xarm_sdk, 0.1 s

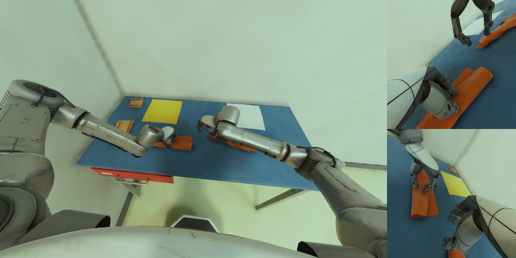R 588 -6 215, 1 0 -100, 67 74 1, 40, tips 14 23 134, 25 79 135, 7 79 136, -11 79 131. L 545 177 161, 4 -2 -100, -95 30 -5, 16, tips 16 -34 134, 25 -66 136, 6 -66 135, -11 -67 131. Base. Head 6 50. Camera 133 9 796, 64 7 -77, 11 -99 0
right.set_servo_cartesian([587.7, -6.3, 214.7, 179.6, 0.3, 138.1])
right.set_gripper_position(326)
right.move_thumb(14.0, 22.7, 134.3)
right.move_index(24.9, 78.7, 135.5)
right.move_middle(6.8, 78.7, 135.6)
right.move_ring(-11.1, 79.1, 131.1)
left.set_servo_cartesian([544.9, 176.9, 161.4, -177.3, -0.5, -107.2])
left.set_gripper_position(129)
left.move_thumb(15.9, -34.4, 133.9)
left.move_index(24.9, -66.3, 135.6)
left.move_middle(6.5, -66.5, 135.1)
left.move_ring(-11.4, -67.0, 131.4)
base.move(0.0, 0.0, 0.0)
head.move(6.0, 50.1)

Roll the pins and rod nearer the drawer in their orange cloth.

right.set_servo_cartesian([587.8, -6.2, 214.6, 179.6, 0.3, 138.1])
right.set_gripper_position(328)
right.move_thumb(14.4, 23.3, 134.4)
right.move_index(24.8, 78.1, 135.5)
right.move_middle(6.8, 78.2, 135.6)
left.set_servo_cartesian([555.1, 176.8, 161.5, -177.2, -0.5, -107.2])
left.set_gripper_position(123)
left.move_thumb(15.9, -36.0, 133.3)
left.move_index(24.9, -64.9, 135.2)
left.move_middle(6.5, -66.6, 135.0)
left.move_ring(-11.4, -65.5, 131.4)
head.move(6.1, 50.1)
